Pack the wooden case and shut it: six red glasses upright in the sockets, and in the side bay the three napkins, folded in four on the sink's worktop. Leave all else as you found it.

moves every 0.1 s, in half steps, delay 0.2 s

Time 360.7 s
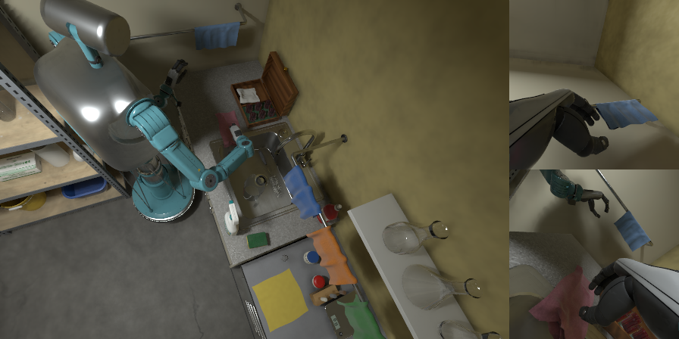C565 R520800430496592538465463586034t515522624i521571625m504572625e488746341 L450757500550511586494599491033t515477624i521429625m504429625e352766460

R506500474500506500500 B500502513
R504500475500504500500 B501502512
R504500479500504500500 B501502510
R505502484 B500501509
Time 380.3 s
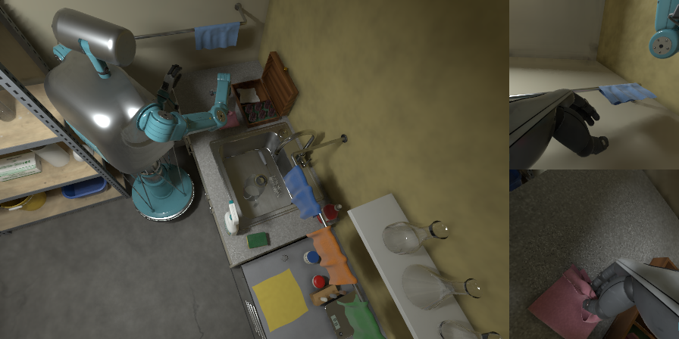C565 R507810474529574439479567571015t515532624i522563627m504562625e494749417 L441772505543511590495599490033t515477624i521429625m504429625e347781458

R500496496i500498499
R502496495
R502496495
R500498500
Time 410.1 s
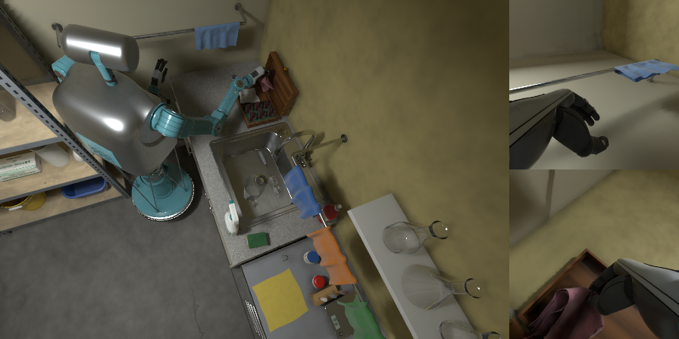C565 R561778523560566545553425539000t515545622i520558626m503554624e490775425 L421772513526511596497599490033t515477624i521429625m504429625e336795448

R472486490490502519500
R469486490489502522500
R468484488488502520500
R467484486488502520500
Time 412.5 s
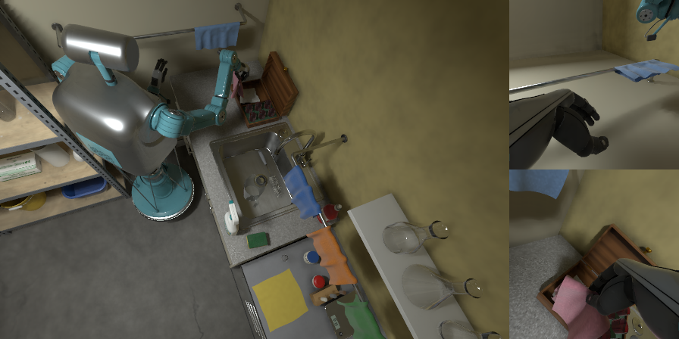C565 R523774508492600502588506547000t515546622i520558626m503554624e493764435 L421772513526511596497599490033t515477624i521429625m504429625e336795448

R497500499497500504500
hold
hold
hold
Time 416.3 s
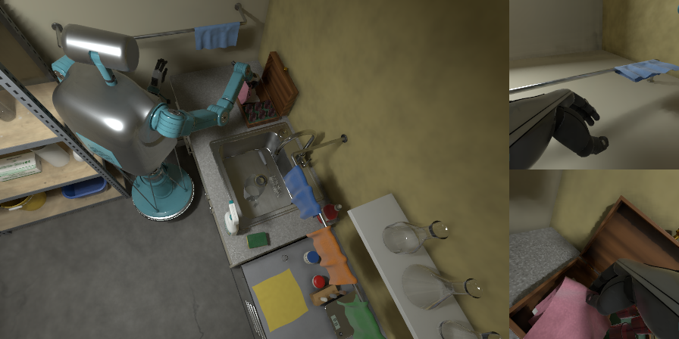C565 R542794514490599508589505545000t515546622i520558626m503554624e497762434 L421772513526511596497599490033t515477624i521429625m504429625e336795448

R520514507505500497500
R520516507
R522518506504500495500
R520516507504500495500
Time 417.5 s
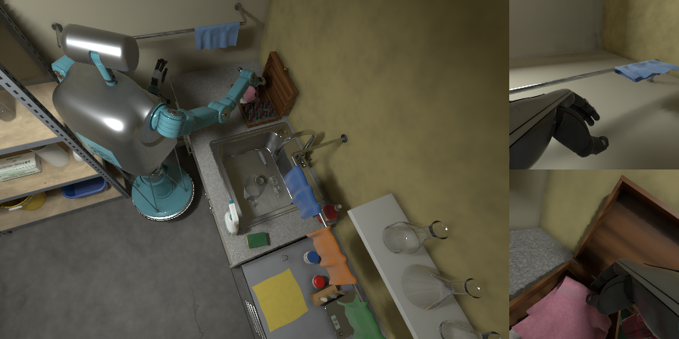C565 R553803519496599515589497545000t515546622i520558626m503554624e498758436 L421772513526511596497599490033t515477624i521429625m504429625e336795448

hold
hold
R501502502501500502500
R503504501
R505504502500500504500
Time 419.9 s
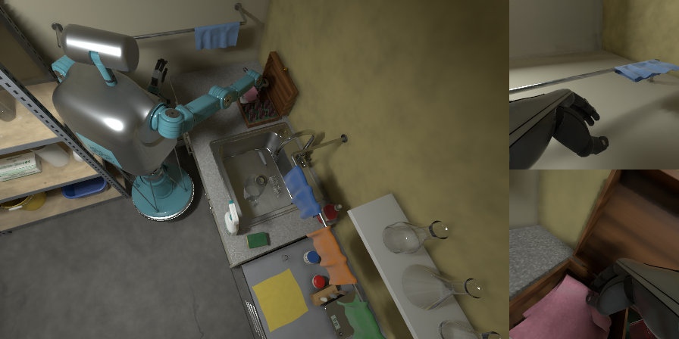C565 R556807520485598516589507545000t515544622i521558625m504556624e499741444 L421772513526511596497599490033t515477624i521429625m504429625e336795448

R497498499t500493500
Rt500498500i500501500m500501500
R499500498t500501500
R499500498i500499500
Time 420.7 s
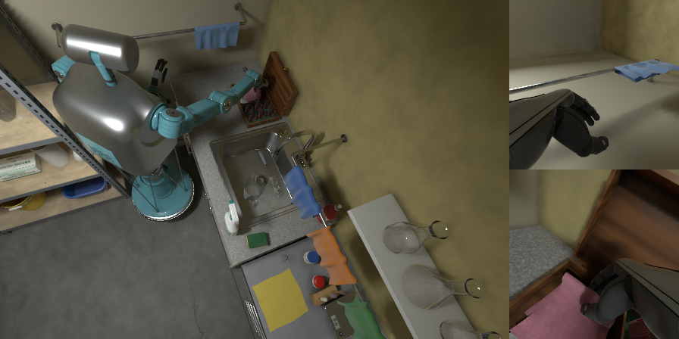C565 R556806520485598516589507545022t515528625i521565625m504566625e500747442 L421772513526511596497599490033t515477624i521429625m504429625e336795448

R504480500505500488500
R499474498507500484500
R491472496510500481500
R488470495510500481500
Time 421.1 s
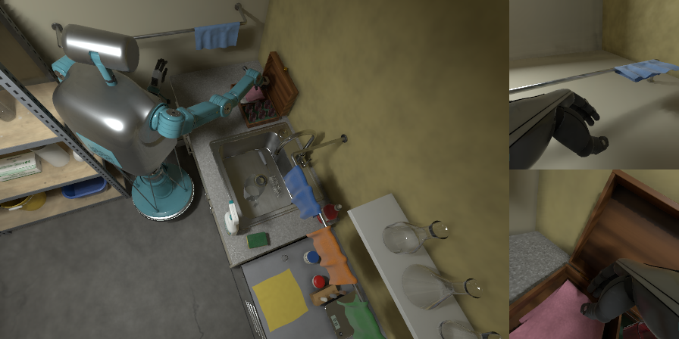C565 R557802520491598519589500545022t515528625i521565625m504566625e500751439 L421772513526511596497599490033t515477624i521429625m504429625e336795448

R492482498
R497494499503500496500
hold
hold
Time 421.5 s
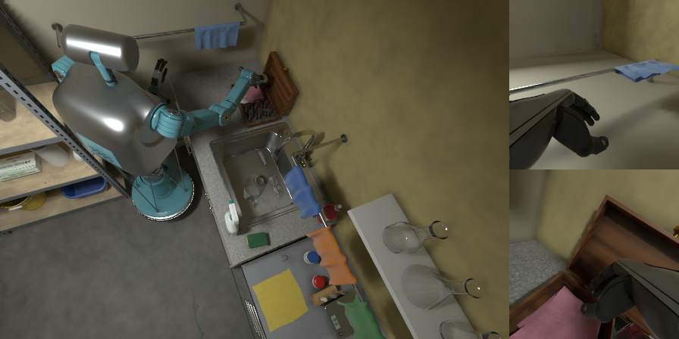C565 R555797520501597524589488545022t515528625i521565625m504566625e499761433 L421772513526511596497599490033t515477624i521429625m504429625e336795448

R496492497502498495500t500499500i500501500
R490486494503496489500t500498500i500503500m500502500
R483480491505494484500
R479472487507492480500t500498500
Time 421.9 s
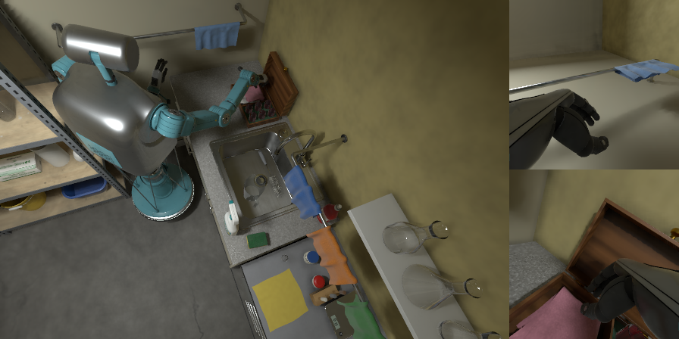C565 R555796519504597525588485546023t515528625i521565625m504566625e499762432 L421772513526511596497599490033t515477624i521429625m504429625e336795448

R473468485509492475500t500497500i500503500m500503500e500536454
R470466482510490472500i500502500m500502500
R463462479511490474500t500497500i500503500m500503500
R460462477511490474500
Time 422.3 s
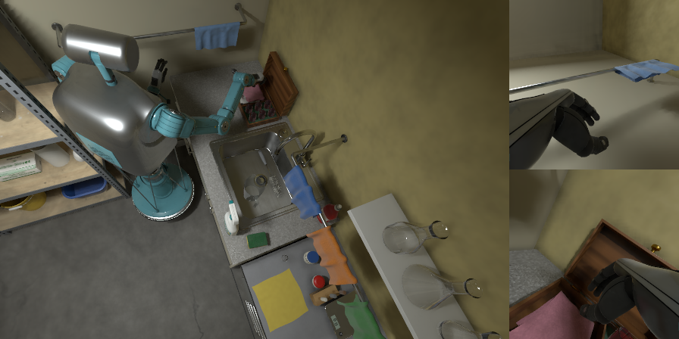C565 R551790517518593531581468549029t515525625i521569625m504569625e498769424 L421772513526511596497599490033t515477624i521429625m504429625e336795448

R453462473513492474500
R448462472515492473500
R445460471515490473500
R445462471516490475500
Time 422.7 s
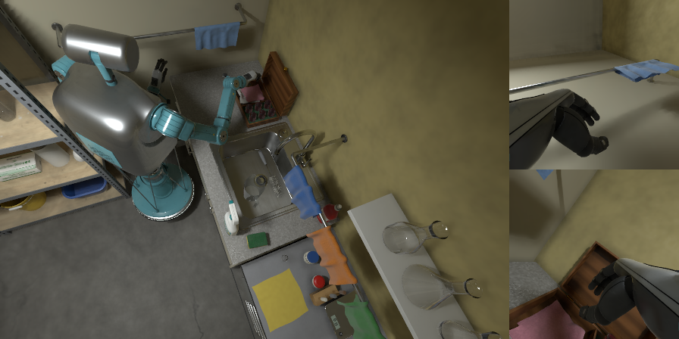C565 R542781512533585541570449550033t515523625i521571625m504571625e497777413 L421772513526511596497599490033t515477624i521429625m504429625e336795448

R444462469518490474500
R444462469518490474500
R441464468517486477500
R441468468514482481500e494510444
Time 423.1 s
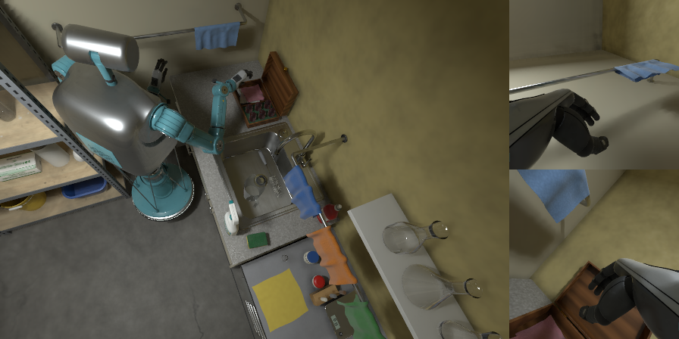C565 R530772506545572553554431547033t515523625i521571625m504571625e493783402 L421772513526511596497599490033t515477624i521429625m504429625e336795448

R441472468515478485500e501504440
R444476469514476488500e503500439
R447478470515476490500e502498442
R450480473513476490500
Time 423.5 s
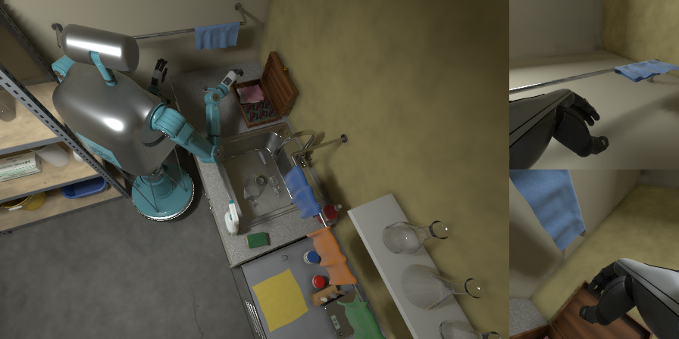C565 R518765500545559567538419545033t515523625i521571625m504571625e491785390 L421772513526511596497599490033t515477624i521429625m504429625e336795448

R458484478510480492500
R465486483509484495500
R474490487507488496500
R482492492505490497500
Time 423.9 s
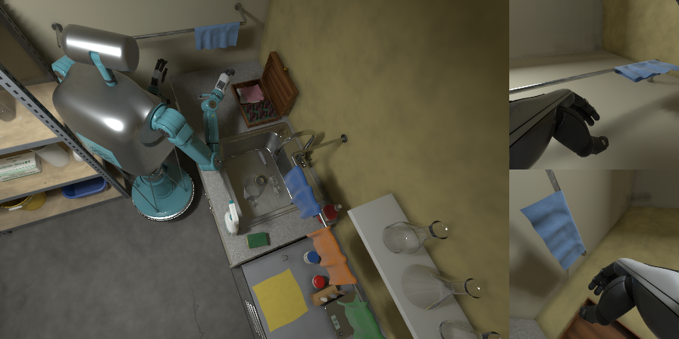C565 R508760494538550578526413543033t515523625i521571625m504571625e491785380 L421772513526511596497599490033t515477624i521429625m504429625e336795448

R491496496
hold
hold
hold
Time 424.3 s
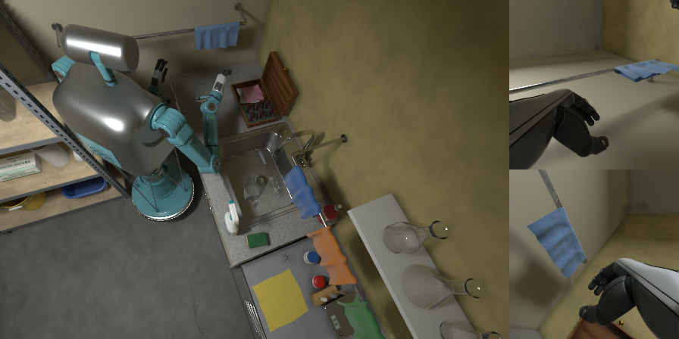C565 R504759493534547582522412542033t515523625i521571625m504571625e491784376 L421772513526511596497599490033t515477624i521429625m504429625e336795448

R498502501499498498500
R490506503498496497500e496502500
R481512506496492497500e489506501
R471516509494488497500e485508502
R463520511493484495500e481510503
R455520514493480492500e477512504
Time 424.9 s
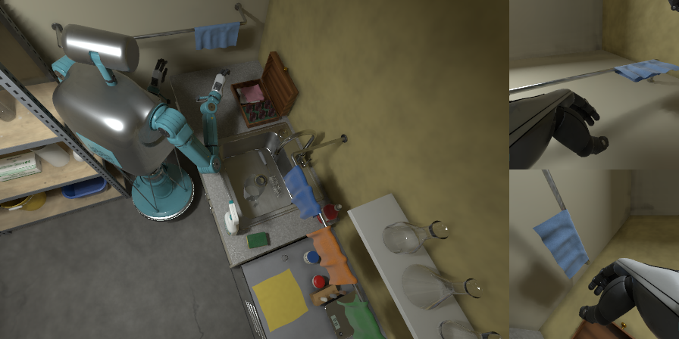C565 R502760494532547582519412543033t515523625i521571625m504571625e490785376 L421772513526511596497599490033t515477624i521429625m504429625e336795448

R446516514497478490500e475514505
R439510513500476488500e471514505
R435504511505474488500e466516505
R436494508512476489500e463516504
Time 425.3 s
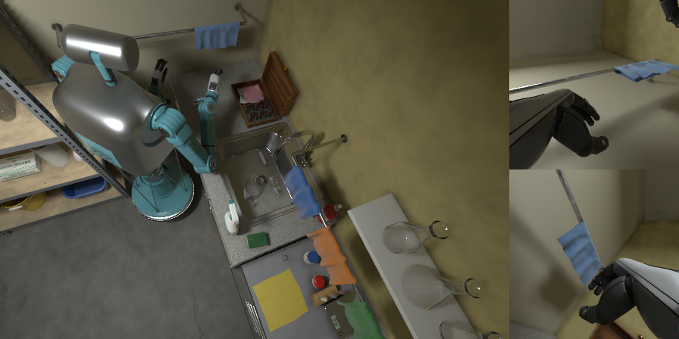C565 R492764496524549584508413549033t515523625i521571625m504571625e485788377 L421772513526511596497599490033t515477624i521429625m504429625e336795448

R441486505517480490500e462516505
R449476503524486489500e458514507
R462468501527492492500e456512508
R473464497531500494500e456512508
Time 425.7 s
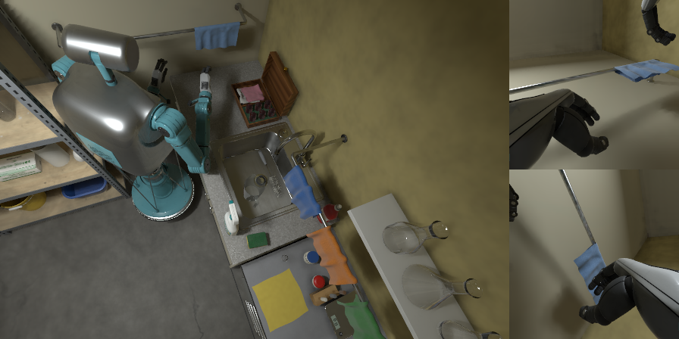C565 R479763499513541590493410542033t515523625i521571625m504571625e477791378 L421772513526511596497599490033t515477624i521429625m504429625e336795448

R488462495530510497500e456510508
R503466494530518500500e455510509
R515472490524524503500e456508508
R525482488519530505500e457506505
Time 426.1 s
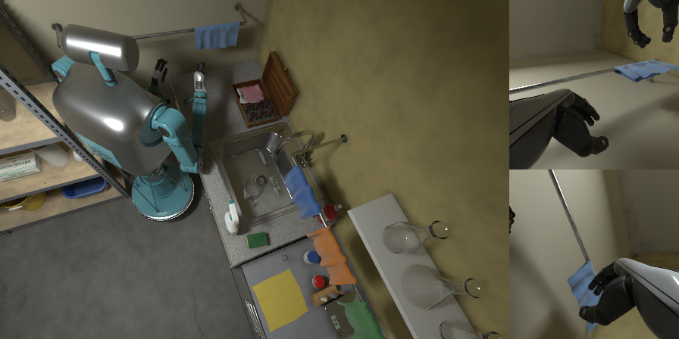C565 R473755498514521597489403522033t515523625i521571625m504571625e467794380 L421772513526511596497599490033t515477624i521429625m504429625e336795448

R533488489514532508500e458504507
R537498489509532509500e461502508
R537508489503532510500e464502506
R533514489500530512500e469502506
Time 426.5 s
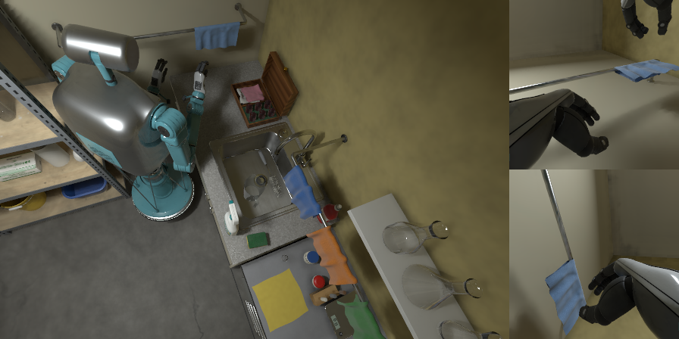C565 R478750496533507594495401509033t515523625i521571625m504571625e458795381 L421772513526511596497599490033t515477624i521429625m504429625e336795448

R527516492497526511500e473500506
R521516493495520507500e477500504
R516514496495514507500e483500503
R511512496496510505500
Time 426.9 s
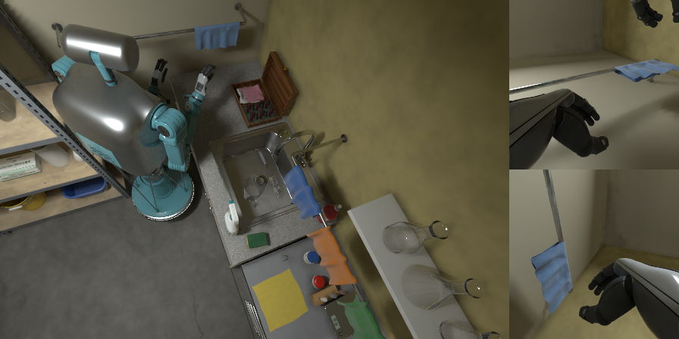C565 R486752493552510585505400508033t515523625i521571625m504571625e452795382 L421772513526511596497599490033t515477624i521429625m504429625e336795448

hold
hold
R501500502 L502500499
R506500510503496501500 L511496499502502499500
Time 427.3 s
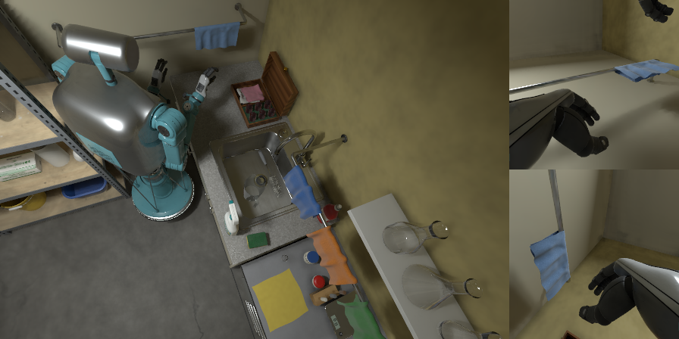C565 R489755492557514581509401511033t515523625i521571625m504571625e449795383 L421772513526511596497599490033t515477624i521429625m504429625e336795448

R512502521506494499500e551502510 L522492499506504499500
R519504535507490496500e575500520 L537486497510506497500
R523504546509486495500e585494530 L548482496511508496500
R528504555510484494500e592486538 L555478497513510495500
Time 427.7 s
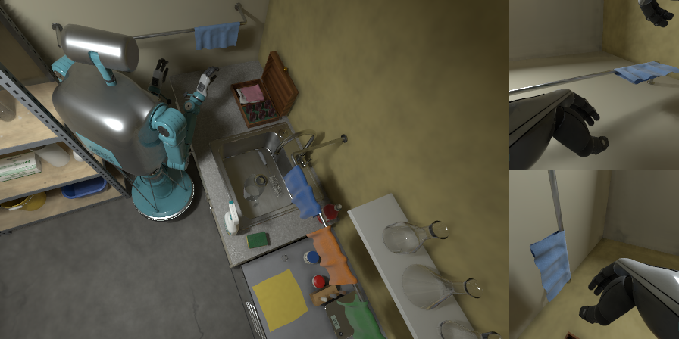C565 R490755495556512582509401509033t515523625i521571625m504571625e454795384 L423771513527509596497600492033t515477624i521429625m504429625e338795449

R530504559510482494500e598478544 L561476498514512497500
R534504561511480496500e593472549 L564476499516512496500
R534504561511480496500 L564476501516512496500
R534504561512482493500 L566478504519512497500
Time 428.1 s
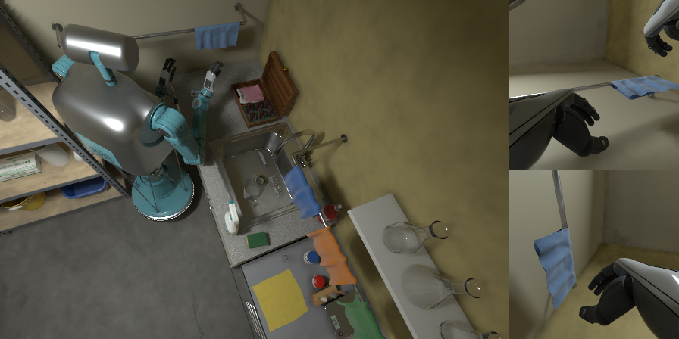C565 R495755506546504589504400502033t515523625i521571625m504571625e473793392 L435766512533499594500600501033t515477624i521429625m504429625e347795455

R534506561512482493500 L566482507519510497500
R533506559510482494500 L563484511517510497500
R530504554510484497500 L559484511515510498500
R525502545508486498500 L548486508513508499500
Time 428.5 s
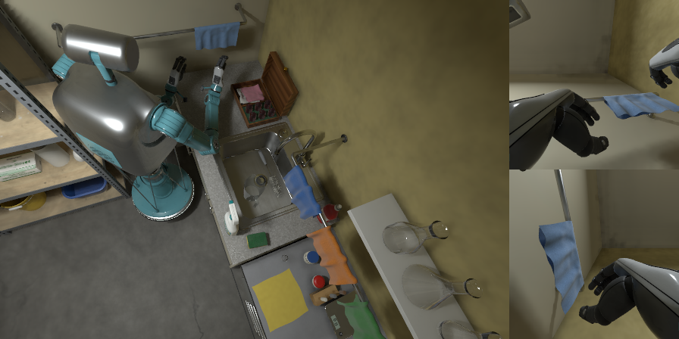C565 R502756519534493594500400493033t515523625i521571625m504571625e489785404 L449761513540485590504599514033t515477624i521429625m504429625e358792463

R519502538507488496500 L540490505511506499500
R514502529505492497500 L531492506509504500500e528480526
R512502521502494499500 L523494504506504499500e518482524
L511498503503502501500e508490514
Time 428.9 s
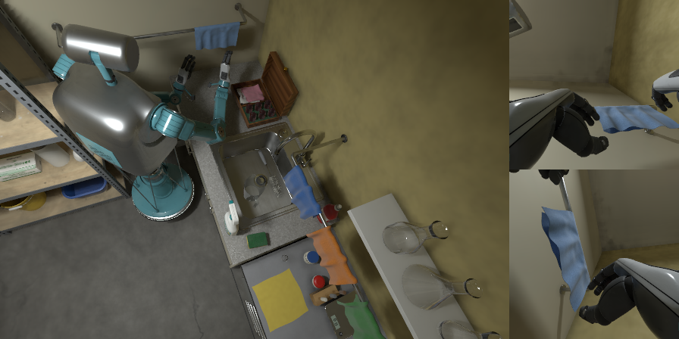C565 R507756529523486596498401486033t515523625i521571625m504571625e494777417 L460758514545476586506597524033t515477624i521429625m504429625e368788468

R502500503
R500502500500500500500
hold
hold
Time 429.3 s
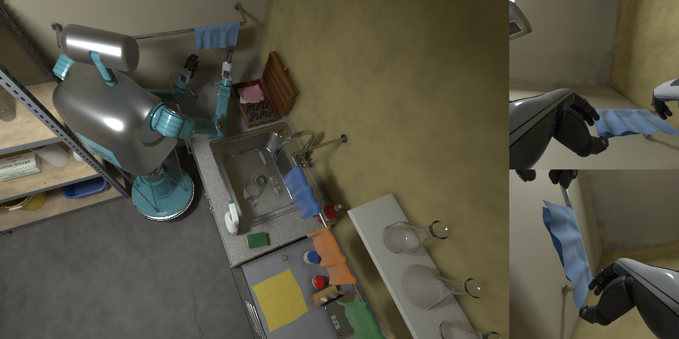C565 R508756532521484597497401485033t515523625i521571625m504571625e494775420 L463757515546473585507596527033t515477624i521429625m504429625e371785472

R500498500
L500498500
R500498500e507510496 Le499512503
Re510522494 Le496524505
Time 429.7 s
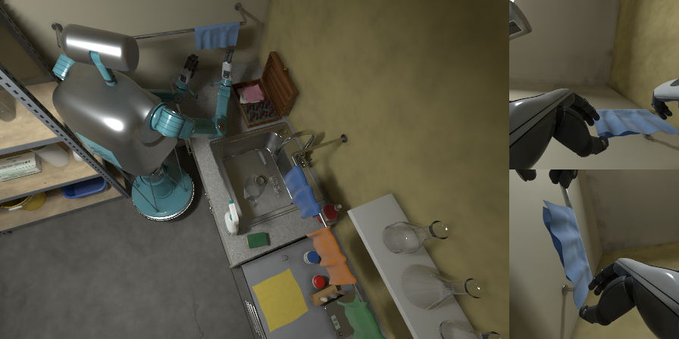C565 R508756532521484597497401484033t515523625i521571625m504571625e494774421 L463757515546473585506596527033t515477624i521429625m504429625e371785472

Re512530493 Le497532506
Re512534493 L500496500e497536506
Re512538493 Le497540506
Re512542493 Le499542507
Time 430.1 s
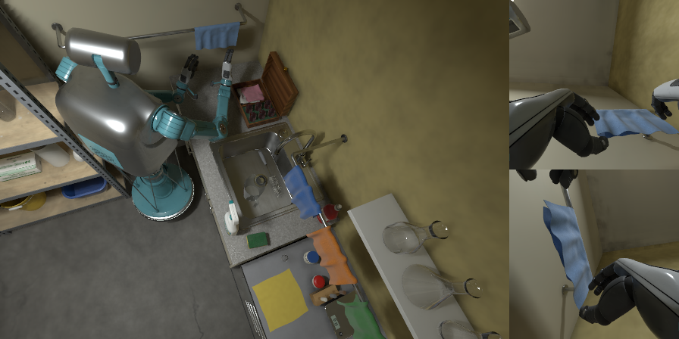C565 R508756532521484597497401485033t515523625i521571625m504571625e496778420 L463757515546474585506596527033t515477624i521429625m504429625e370790472

Re511542496 Le499542507
Re511540499 L500500500e501542506
Re509538500 Le503540505
Re507534501 L499500498e503534505
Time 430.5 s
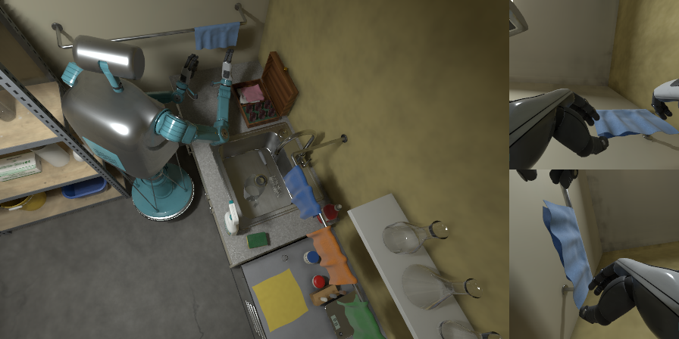C565 R508756532521485597498401485033t515523625i521571625m504571625e498787419 L463757515546474585506596527033t515477624i521429625m504429625e370798474

R500502500e505528502 Le504528503
Re503520501 L500502500e504520503
Le501512502
hold
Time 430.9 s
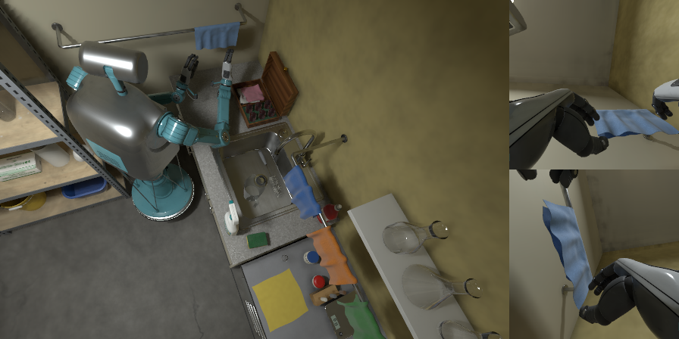C565 R508756532521485597497401485033t515523625i521571625m504571625e500794419 L463757515546473585506596527033t515477624i521429625m504429625e371806475

hold
hold
hold
R501500502503500501500t500499500 L501498502502500499500t500501500m500499500
R501498506504498500500i500501500m500501500 L501496506503500498500t500502500i500499500
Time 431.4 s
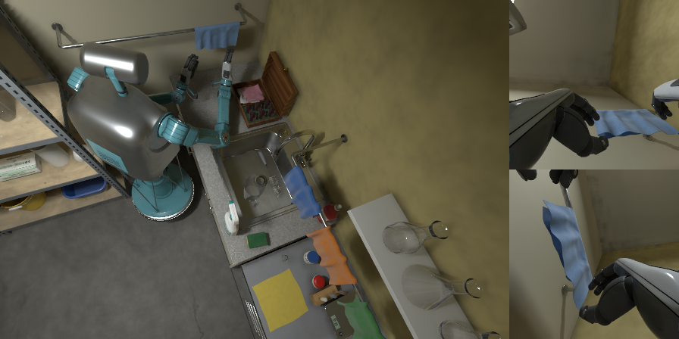C565 R508756532521484597497401484033t515523625i521571625m504571625e500795419 L463757515546473585506596527033t515477624i521429625m504429625e371807475

R503498510508498498500 L502492508508500498500
R505498513511498499500t500498500m500502500 L503490510511498499500i500498500m500499500
R506496515513498499500i500501500m500501500 L506488510511498499500i500499500m500499500
R507494517514496497500i500501500m500501500 L507488512512500498500t501502500i500499500m500498500
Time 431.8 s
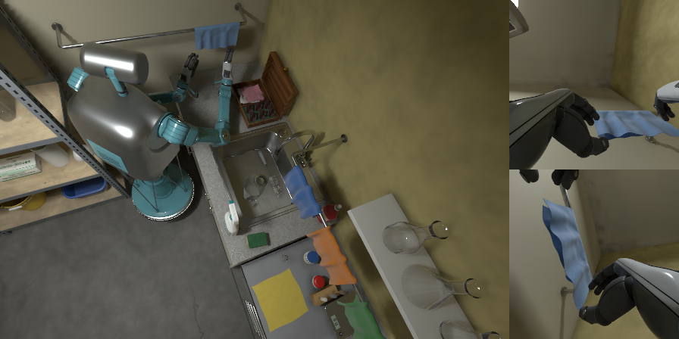C565 R509756534520480596497402480035t515522625i521572625m504572625e500794421 L464756516546469583508595531035t515478624i521428625m504428625e371806477

R507494517514496497500 L506486515512500498500i500499500
R505494518515496498500t501499500i500501500m500501500 L504486516512498498500
R504494520513496499500m500501500 L503486517510498497500i500499500
R502496524512496498500t500499500i500501500m500501500 L501488518510500497500
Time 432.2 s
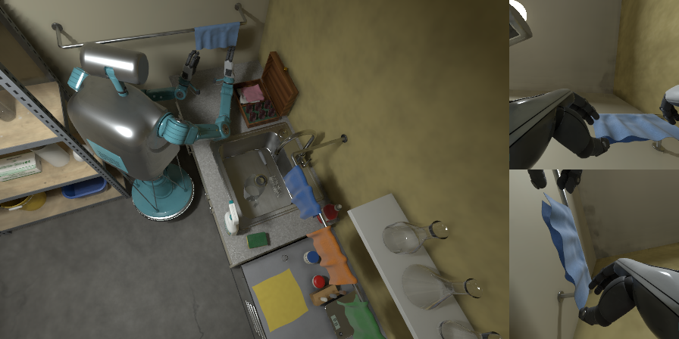C565 R510754537517470594496405470037t515521625i521573625m504573625e500791428 L465753519545461581509592539038t515480624i521427625m504426625e373803481

R502496524511498499500t500499500m500501500 L501490518508500498500
R498496522509498500500 L500492516506500499500
R496496518 L498494513
R494498515502500499500 L497496511
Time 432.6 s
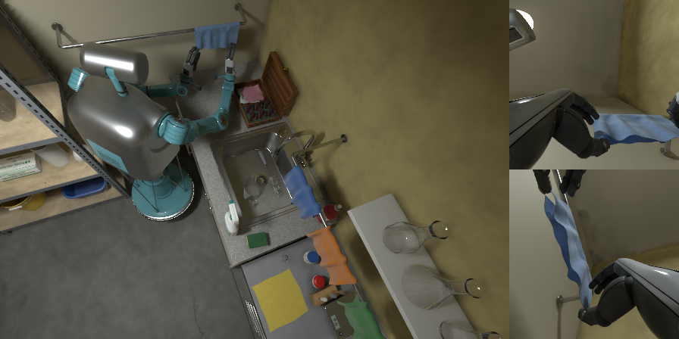C565 R510753542514461591496408461039t515520625i522574625m504574625e496785438 L465750522543455578510589545039t515480624i521426625m504426625e375800485

R497498511 L496498509
R498500508 L497498506
L497498504
hold
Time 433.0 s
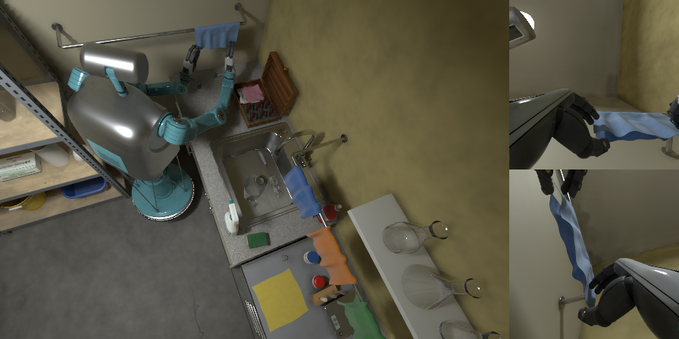C565 R509752544513459590496409459039t515520625i522574625m504574625e493782443 L464749525543455578510588546039t515480624i521426625m504426625e374800487

R500500500
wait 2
R499498503502500499500 L502498499
R499496503504500500500 L502496499501498502500
R497494504504500500500 L500494500
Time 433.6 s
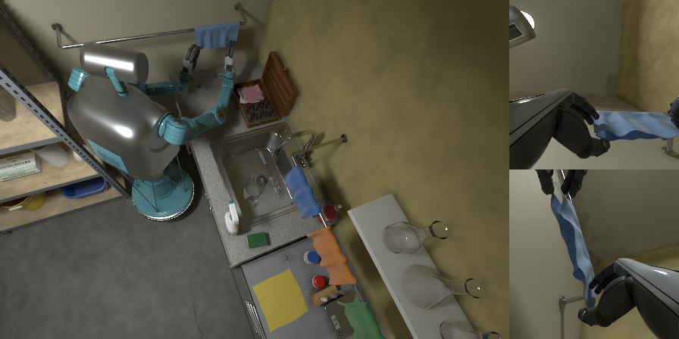C565 R509752545514459590496409459039t515520625i522574625m504574625e493782444 L464749525543455578510588546039t515480624i521426625m504426625e374799487

R498494501506500499500 L500494500500500500500
R500490500 L501492502
R500490500503500501500 L501486502
R501486502 L500484500
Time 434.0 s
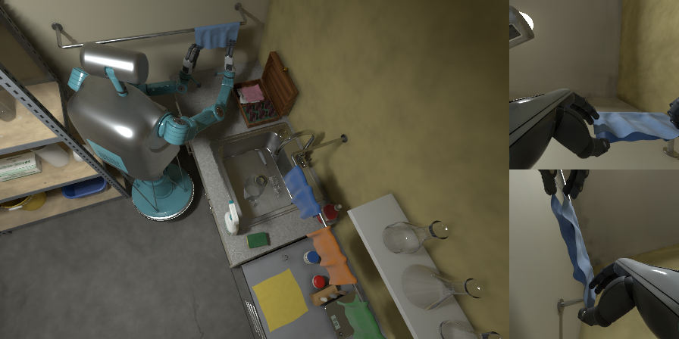C565 R509751545513455589495410456039t515520625i522574625m504574625e491780447 L464748525543455578510588546039t515480624i521426625m504426625e374799487

R500482500497500499500 L499482498
R501482497496500500500 L500480500
R503484496494500501500 L502482499
R501486497496500500500 L502486499
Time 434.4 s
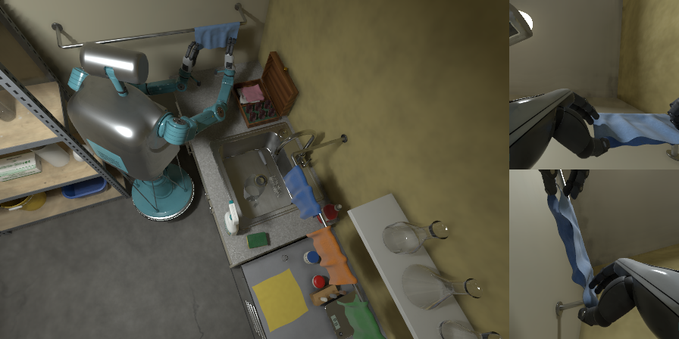C565 R509747545513456589495410456039t515520625i522574625m504574625e492779446 L464744525543455578510588546039t515480624i521426625m504426625e375799488

R501490497496500500500t500503500i500498500m500497500 L499492498t500498501i500502500m500502500
R501498497t500508499i499495499m500497499 Lt500494499i500504499
R502504499t501515497i499491498m500495499 L502504499t501486498i500509499m500505499
R501506502t502521495i499487497m500493498 L503506501t501480495i500513497m500507498
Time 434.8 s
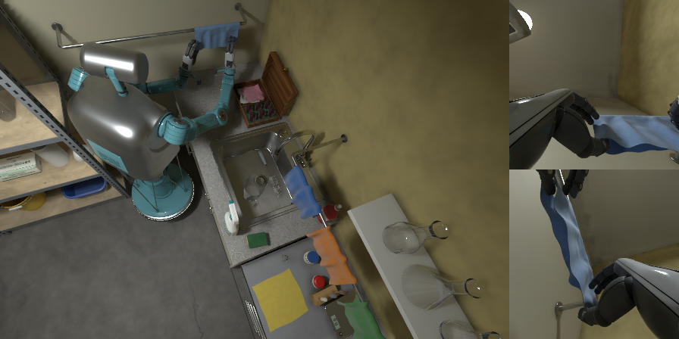C565 R509745545514459590496409460037t515521625i521573625m504573625e495781442 L464742525543455578510588546038t515479624i521427625m504427625e375799488

R499506503i500489498 L502506503m500507498
R501506502t501511497i500492499m500494499 L500506504t501488497i499508498m500506499
R501506502t500506498i500494499m500495499 L500506504i499505499m500505499
R499506503t500504499m500496500 L502506503t500496500i500504500m500504500
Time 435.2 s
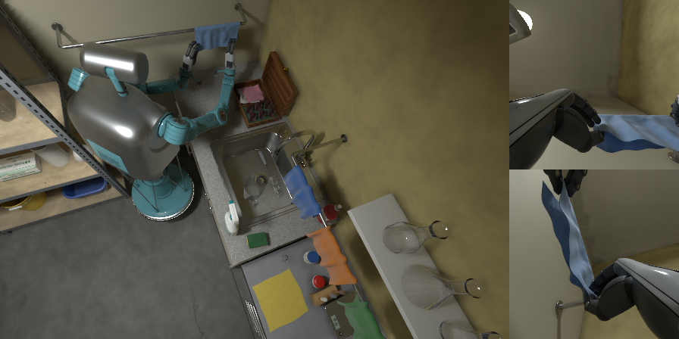C565 R510746545513459590496409460007t517541620i521560623m504566624e495781442 L465743525543455578510588546009t516461620i521440622m504434624e375799488

R500506504t500504499i500496499m500496500 L501506502t500496500i500504500m500504500
R500506504t500504499i500496499m500497500 L499506503t500496499i500504500m500504500
R499506503t500505499i500494499m500497500 L499506503t500494498i500506498m500505499
R501508502t500506499m500497500 L502506503i500507498
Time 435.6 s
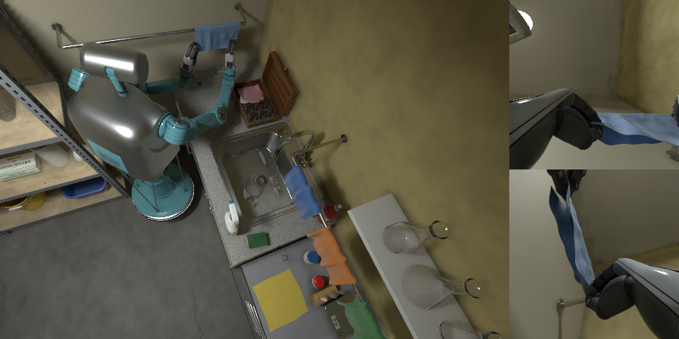C565 R510747545513459590496409460000t517544620i521558623m504561623e494781443 L465744526543455578510588546001t517457620i521443623m504439623e375799488

R501506502i500493498 L502506503t500493498m500503500
R501506502t500508498i500492498m500497500 L502506503i500507498m500502500
R499506503i499491497m500497499 L499506503t501492498i499508498m500502500e498496508
Lt501492497m500502499
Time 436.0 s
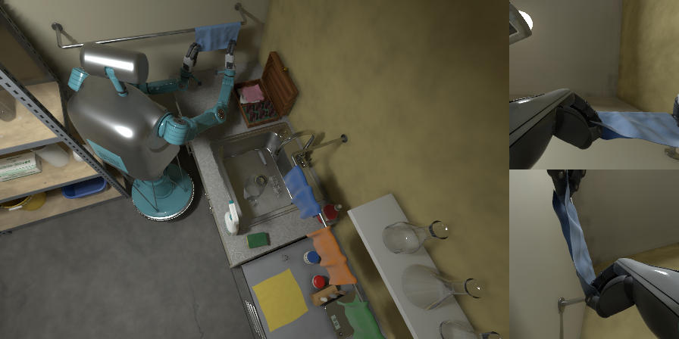C565 R510749546513459590496409460000t517544621i521557624m504558623e493780444 L465745526543455578510588546000t516456621i521443623m504444623e375798488

R501500502t501509497i499490497m500497500 Li499509497m500502500
Lt501491497i500510497m500503500
hold
Rt501511496i500489496m500497499 Lt502490496
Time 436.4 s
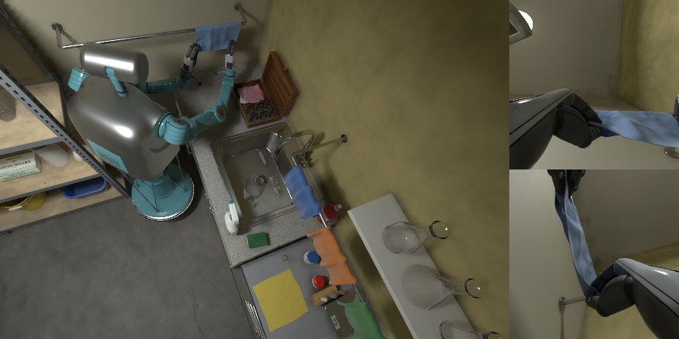C565 R510749546513459590496409460000t516545621i521557624m504556623e493780445 L465746527543455578510588546000t515456621i521444624m504445623e375798489

Ri499488496 Lt502489496i499510496m500503499
hold
Rt501511495m501497499
Rt502512495i500488495 Li499511496
hold
Rm500497499 Lt502489495
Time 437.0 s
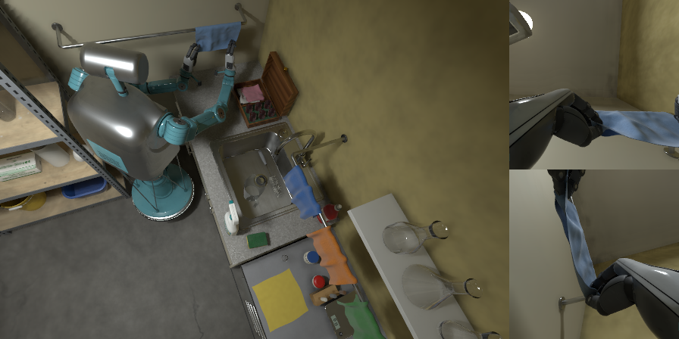C565 R510749546513459590496409460000t515544622i520556625m504554623e493780445 L465746527543455578510588546000t515456622i522445624m504447623e375798489

Lm500503499
Lt502488495
hold
hold
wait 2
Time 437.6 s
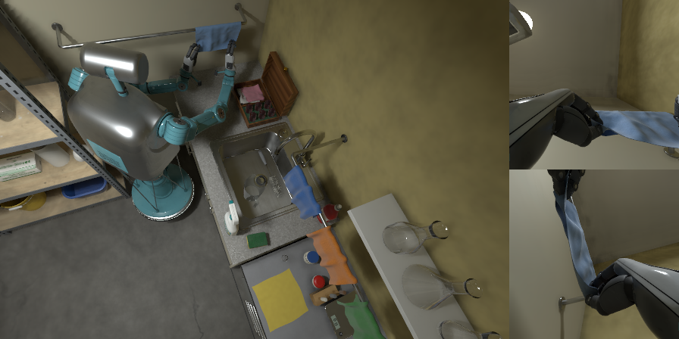C565 R510749546513459590496409460000t516544622i522556625m504553624e493780445 L465746527543455578510588546000t515456622i522445625m504448623e375798489

hold
R502498495498500501500 L502498495498500501500
R502496487497502499500 L503496489496500500500
R505494476496504500500 L505494481494502501500
R509492470494504501500 L507490476494502501500
R508488466494504501500 L507486471492502502500
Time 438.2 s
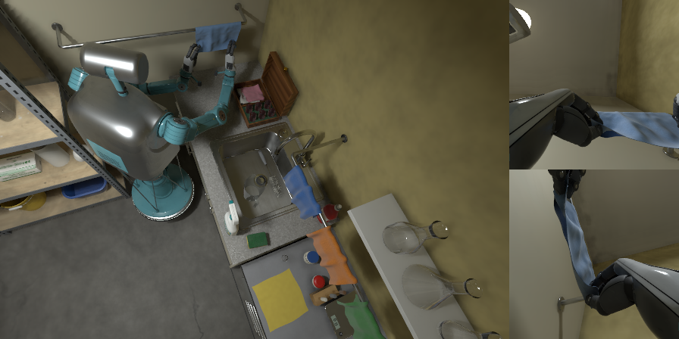C565 R510749544515461591495408462000t516544622i522556625m504553624e495783441 L466745525544457579509590544000t515456622i522445625m504448623e375799487

R507484464494506501500e528520448 L506484469489502501500e503508485
R506480462491506500500 L506482469489502501500e503502494
R507480464491506500500 L506480469492502502500e504498500
R507478464494506501500 L507480471492504502500e505496502
